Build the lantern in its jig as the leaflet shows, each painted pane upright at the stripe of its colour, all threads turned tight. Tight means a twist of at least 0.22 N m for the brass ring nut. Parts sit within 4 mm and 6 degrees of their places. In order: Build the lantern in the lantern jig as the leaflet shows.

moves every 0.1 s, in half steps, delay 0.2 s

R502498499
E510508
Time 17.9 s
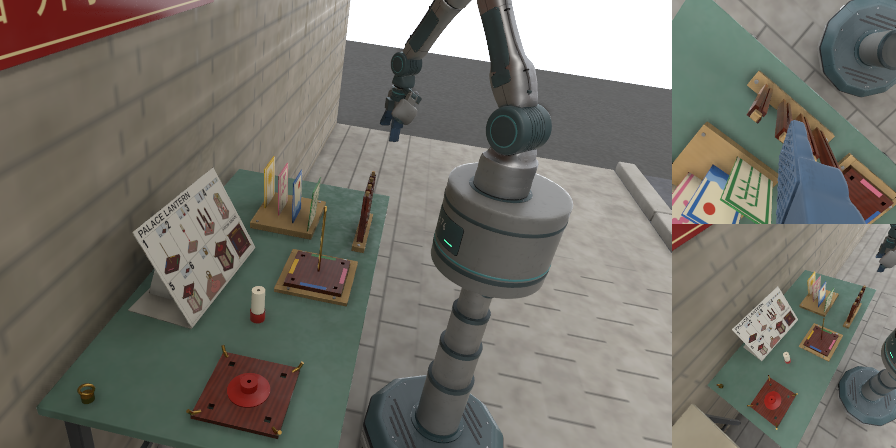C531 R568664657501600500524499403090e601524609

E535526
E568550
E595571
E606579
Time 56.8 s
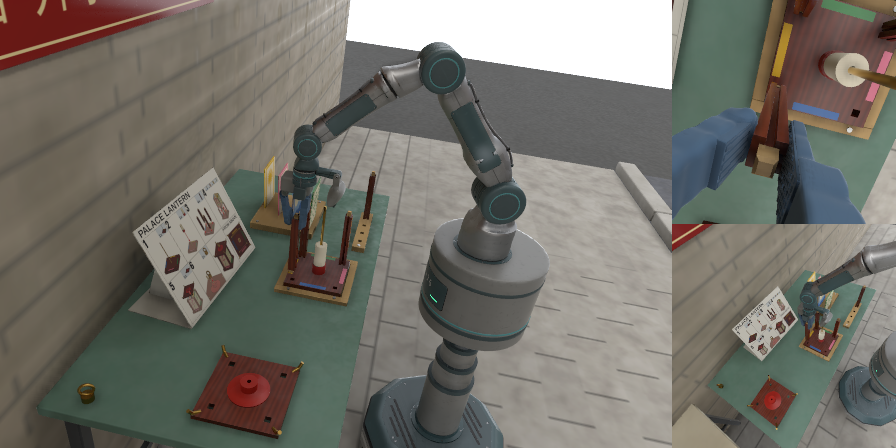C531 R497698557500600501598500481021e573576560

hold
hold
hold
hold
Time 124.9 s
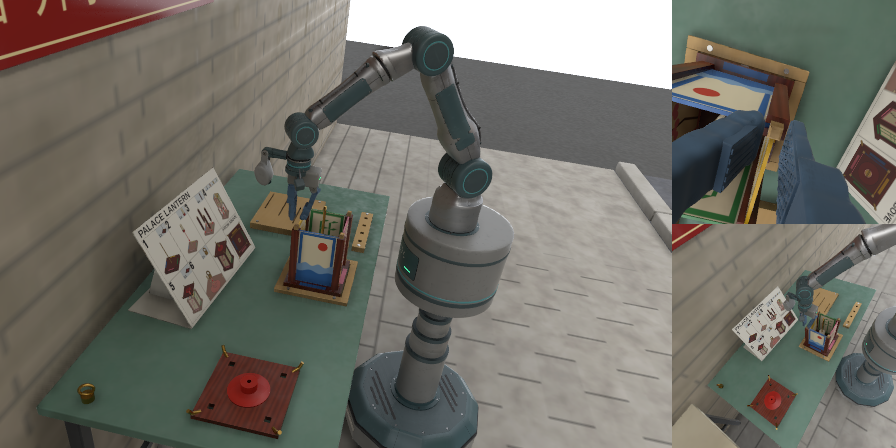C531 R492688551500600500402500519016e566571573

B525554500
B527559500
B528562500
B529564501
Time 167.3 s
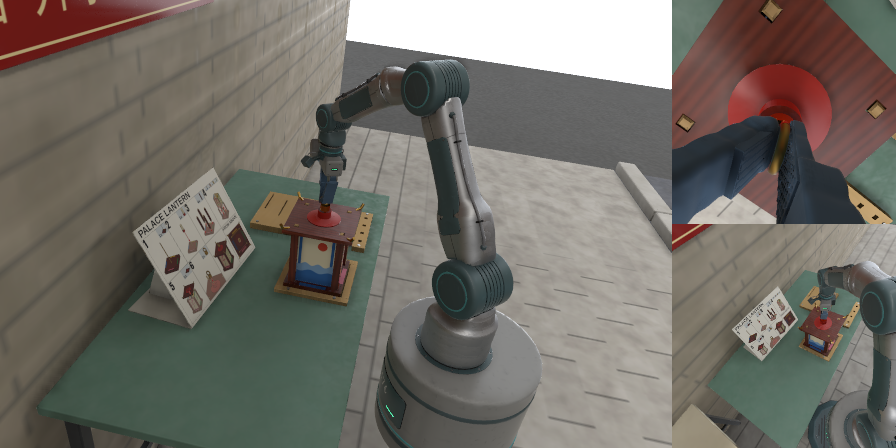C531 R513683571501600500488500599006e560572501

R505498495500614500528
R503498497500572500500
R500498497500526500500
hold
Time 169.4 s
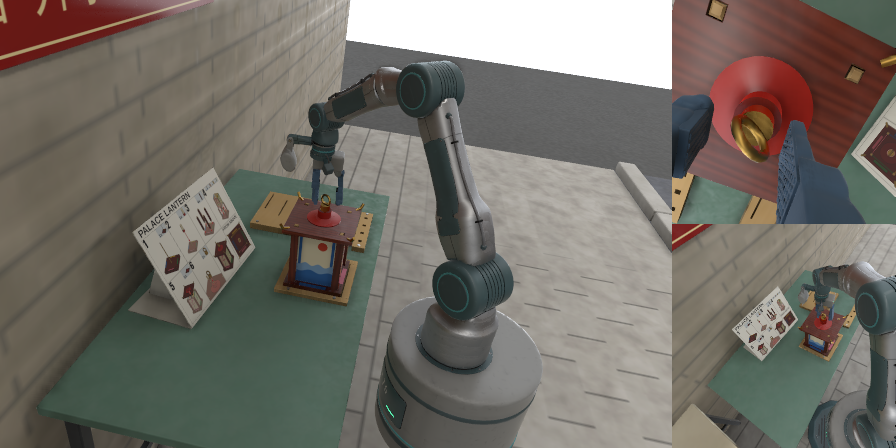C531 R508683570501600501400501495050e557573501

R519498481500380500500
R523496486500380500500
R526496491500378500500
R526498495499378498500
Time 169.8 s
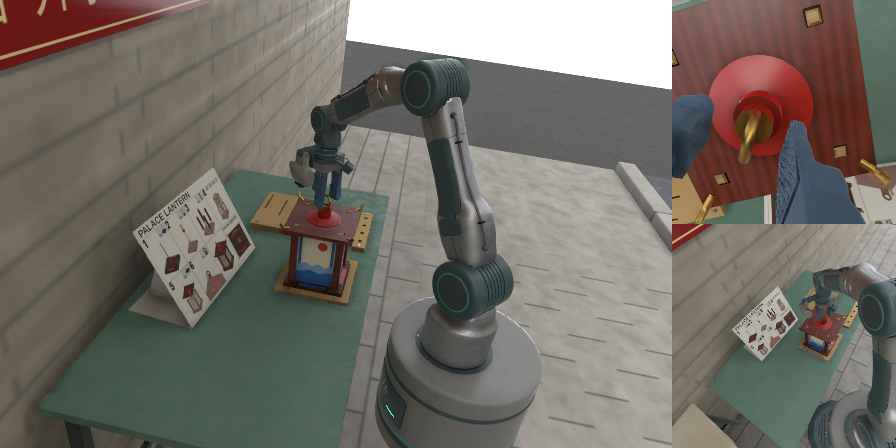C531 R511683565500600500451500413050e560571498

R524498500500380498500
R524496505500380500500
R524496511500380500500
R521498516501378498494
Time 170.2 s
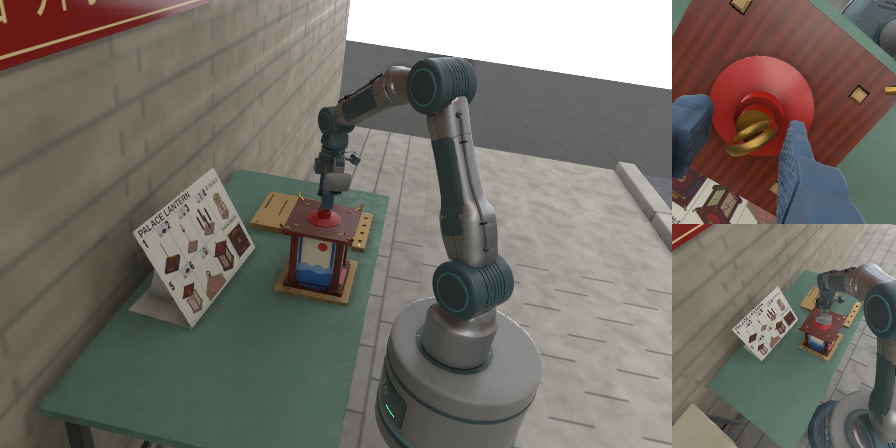C531 R515683565500600500537499407050e562570497

R511498518501378498500
R504498519500380500480
R497498519500380500500
R490498514502388500462
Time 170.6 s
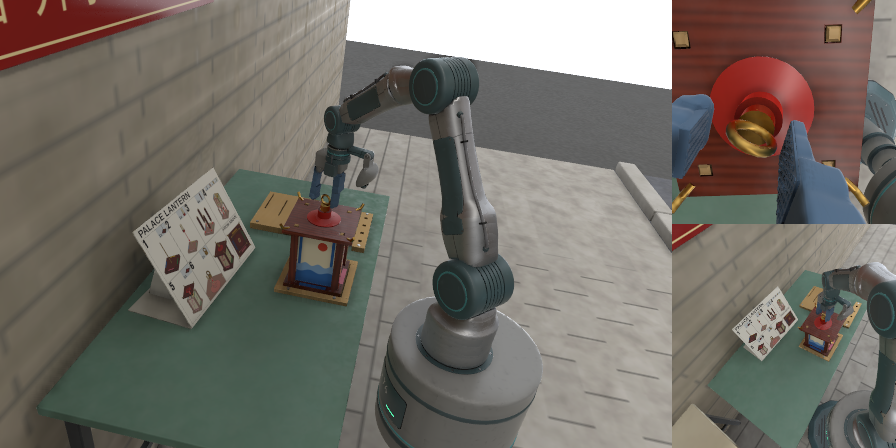C531 R518683568501600499592499461050e563570499

R484496503502428500500
R485496494502480500486
R490496492502542501500
R498496493499590502500
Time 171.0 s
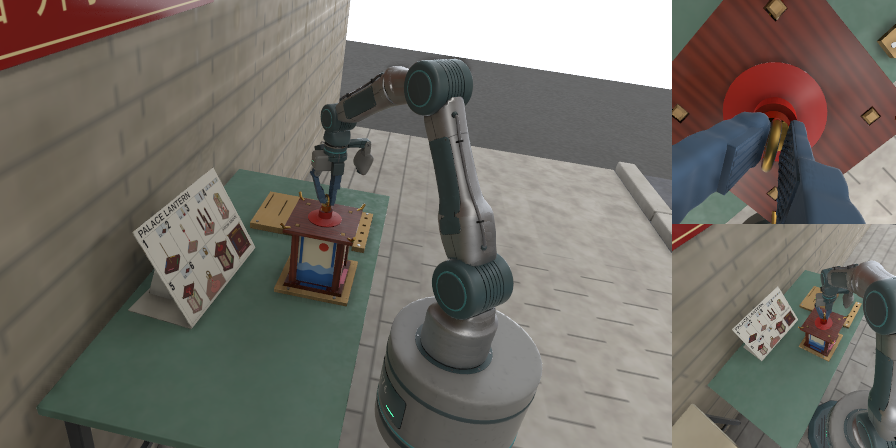C531 R516683571501600500594499534012e561572501

R499496494500610502500
R498496494500614502500
R497496494500614502500
R496496495501614502500
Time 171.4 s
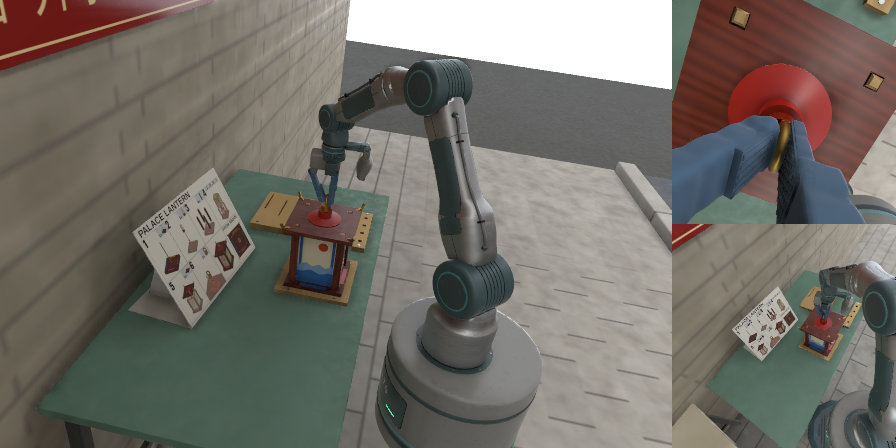C531 R515683570501600500599499484006e560572501

R497496495501614502500
R496496496501614501500
R495496497502612501500
R494496498502612501500
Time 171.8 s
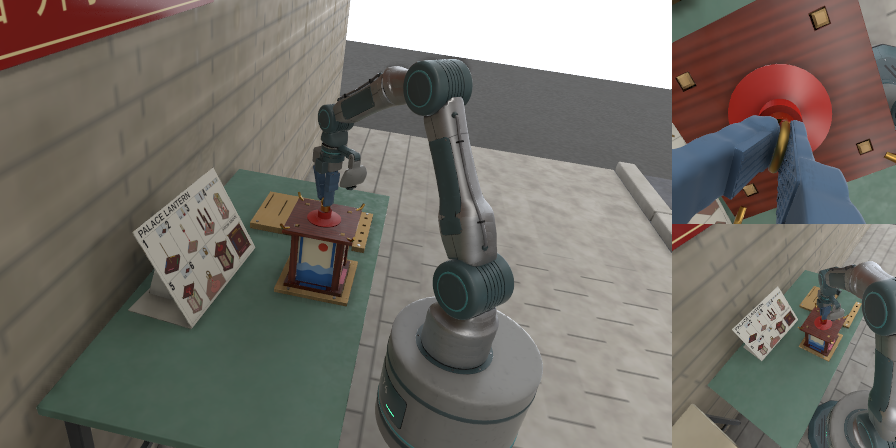C531 R514683570501600500554499416006e560572501

R496496499502614502500
R496496500502614502500
R498496501501612502500
R498496501501612502500
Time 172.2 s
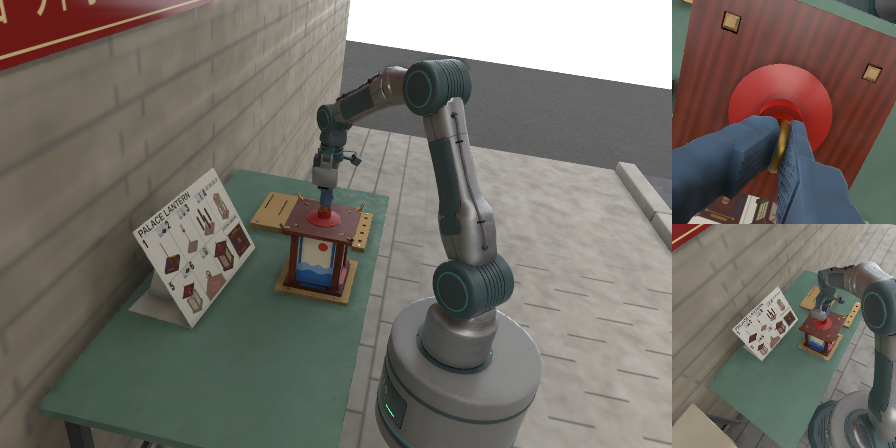C531 R513683569501600499465500406006e560572501

R498496501501614502500
R499496502502612501500
R501496503502612501500
R501496502502612501500
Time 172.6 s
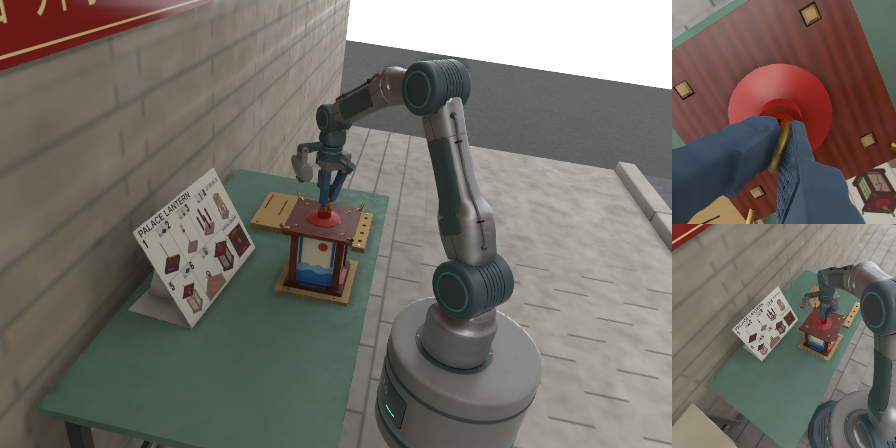C531 R513683570500600499412500453006e560572501

R502496504502612500500
R503496504500612500500
R505496502500612500500
R506496501500612500500
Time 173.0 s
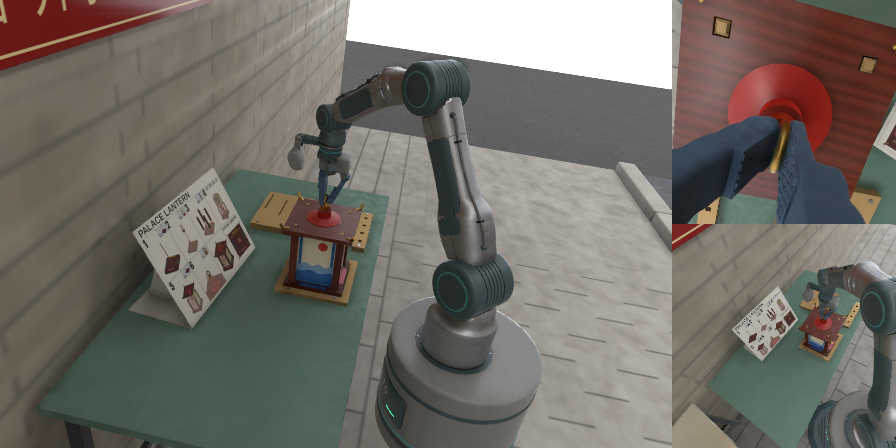C531 R513683570500600499410500543006e559572502

R506496500500612500500
R507496500500608500500
R506496500500590500500
R506496499500572500500
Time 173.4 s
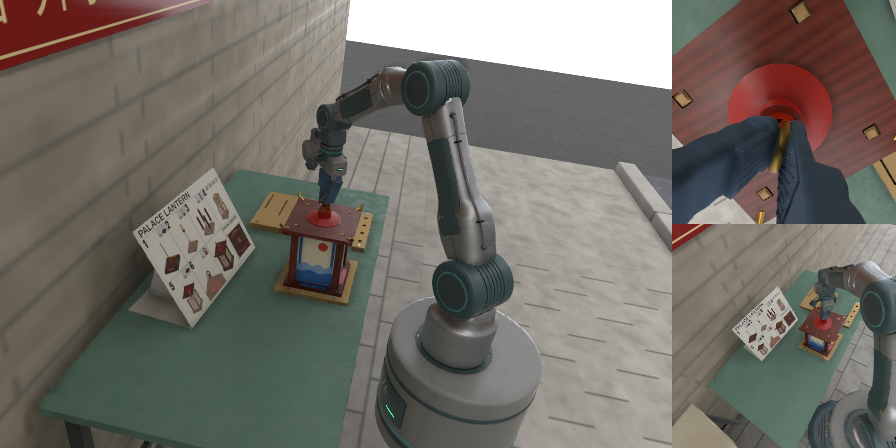C531 R513683571500600500471500596006e560572501

R506496498500564500500
R506496498500562500500
R506496497500562500500
R505496496500558500500
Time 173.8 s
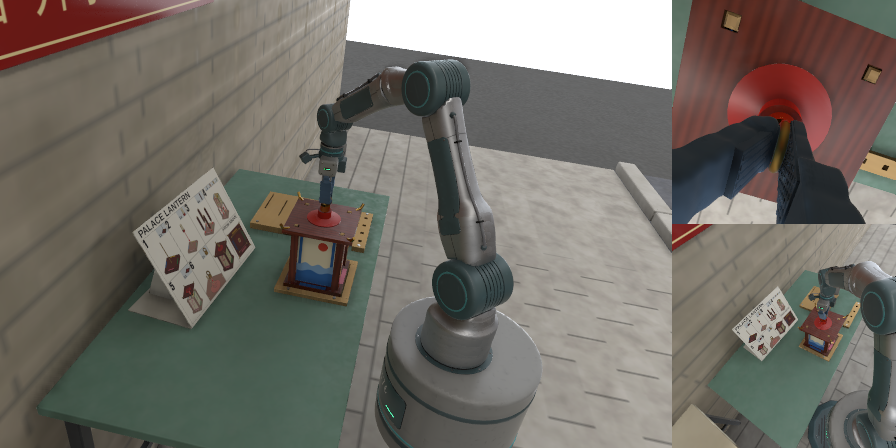C531 R513683571500600500519500598006e560572501

R505496496498536501500
R503496498498514501500
hold
hold
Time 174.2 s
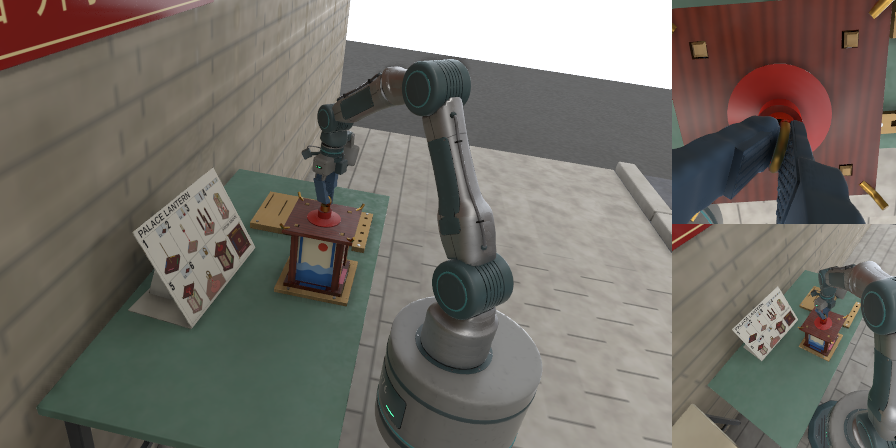C531 R514683571500600500553500585006e560572501

R503496498500504500524
hold
hold
hold
R501498497
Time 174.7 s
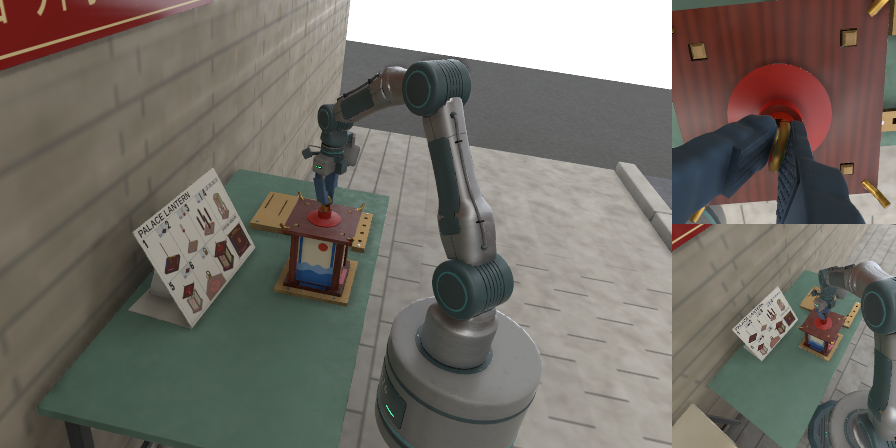C531 R514683571501600500554500584027e560572501

hold
R502490499
R504474502
R507452503
R506432501
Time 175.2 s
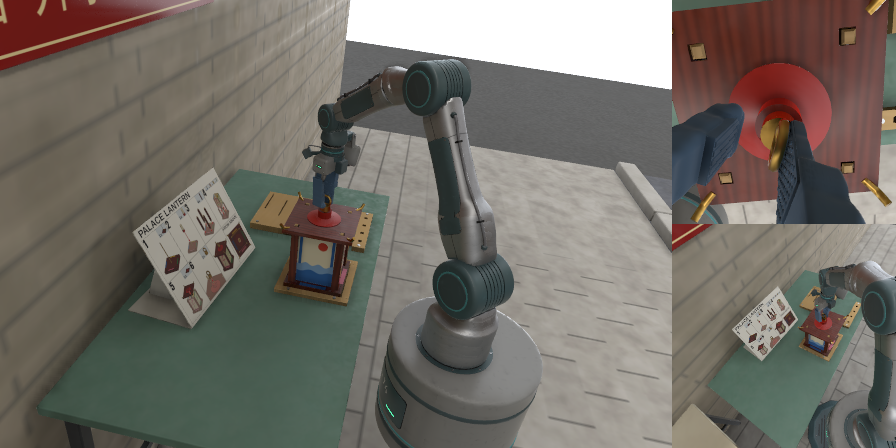C531 R514682571501600500555500584030e560572501

R504420499
R503416498
R503428498
R502446499
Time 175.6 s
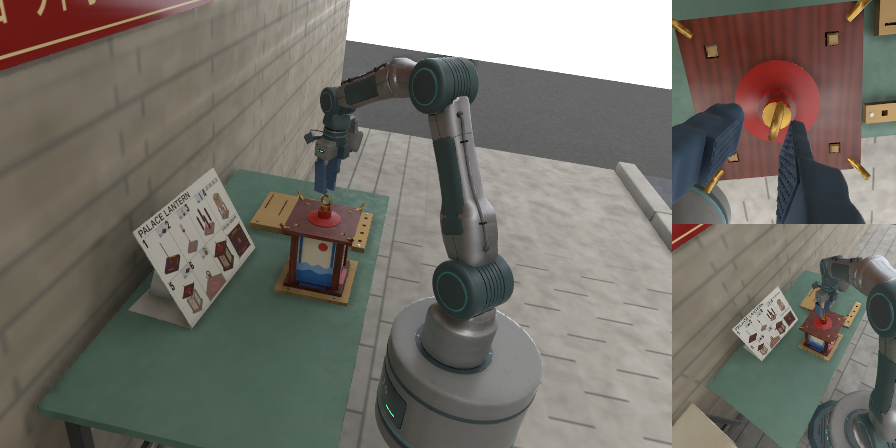C531 R515670572500600500555500584030e563570498

R502468499
R502484499
hold
hold
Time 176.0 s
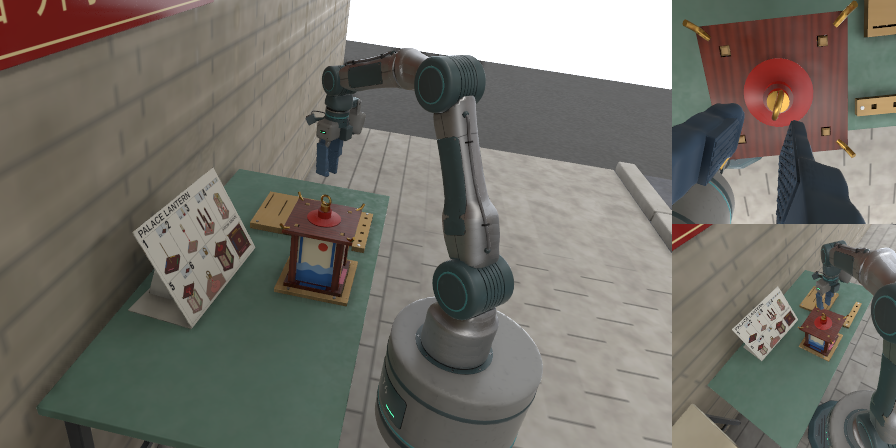C531 R514658572500600500555500584030e565568495

hold
hold
hold
hold
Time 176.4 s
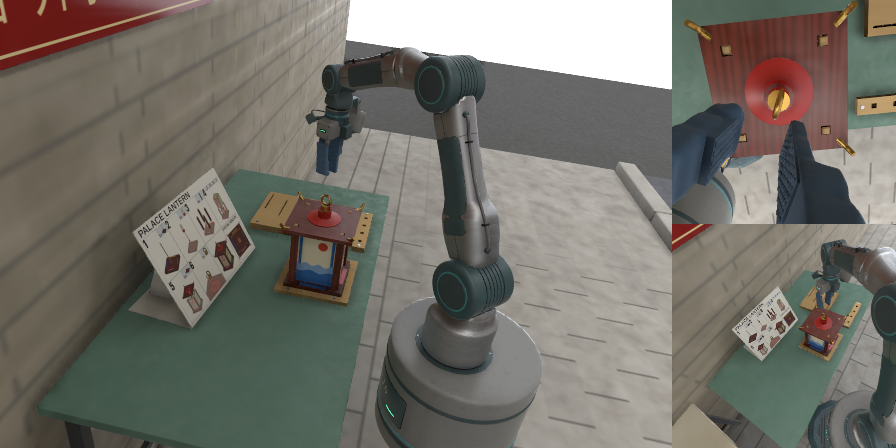C531 R514658572501600500555500584030e564568495

hold
hold
hold
hold
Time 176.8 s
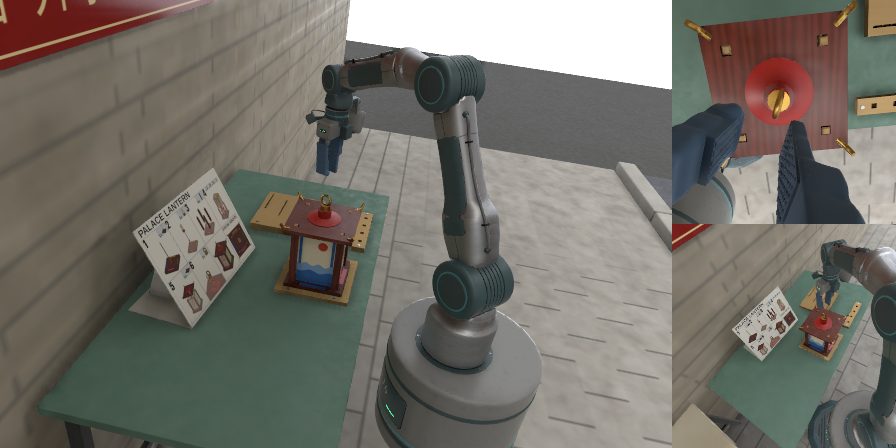C531 R514658572501600500555500584030e565568495

done
